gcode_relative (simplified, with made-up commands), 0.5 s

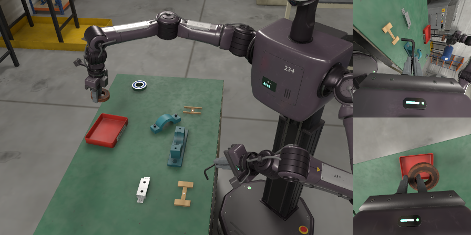R 565 -579 217, 13 -11 -99, -84 -54 -5, 22. L 463 35 241, 9 -81 -58, 2 -58 81, 6. Base. Camera 1012 522 1076, -47 -59 -66, -76 65 -4

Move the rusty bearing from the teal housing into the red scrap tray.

T1 G91 G1 X0.9 Y3.5 Z-65.5 A0.2 B0.0 C0.5 S0.0
T2 G91 G1 X0.0 Y0.0 Z0.0 A0.0 B0.0 C0.0 S0.0
